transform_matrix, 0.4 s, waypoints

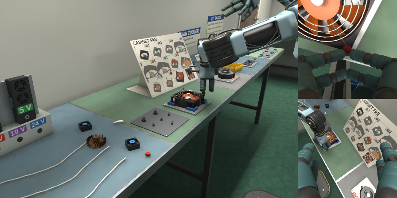R 432 -147 387, 50 63 -60, 82 -57 9, 112, tips 19 -66 131, 19 66 131, -19 66 131, -19 -66 131. L 418 104 52, -13 -5 -99, 34 -94 0, 5, tips 19 10 109, 19 -11 109, -19 -5 107, -19 5 107. Base. Camera 25 1089 462, 55 -74 -39, -80 -60 0
right matrix: 0.283 0.820 0.497 0.432 0.535 -0.565 0.628 -0.147 0.796 0.087 -0.599 0.387; gripper: 0.112; thumb: 0.019 -0.066 0.131; index: 0.019 0.066 0.131; middle: -0.019 0.066 0.131; ring: -0.019 -0.066 0.131
left matrix: 0.933 0.338 -0.127 0.418 0.335 -0.941 -0.046 0.104 -0.135 0.000 -0.991 0.052; gripper: 0.005; thumb: 0.019 0.010 0.109; index: 0.019 -0.011 0.109; middle: -0.019 -0.005 0.107; ring: -0.019 0.005 0.107
base: 0.000 0.000 0.000

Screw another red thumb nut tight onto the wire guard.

right matrix: 0.283 0.820 0.497 0.433 0.535 -0.565 0.628 -0.147 0.796 0.088 -0.599 0.387
left matrix: 0.748 -0.656 -0.103 0.421 -0.650 -0.755 0.089 0.123 -0.136 0.001 -0.991 0.051; gripper: 0.000; thumb: 0.019 0.000 0.101; index: 0.019 0.003 0.097; middle: -0.019 0.005 0.098; ring: -0.019 -0.005 0.097
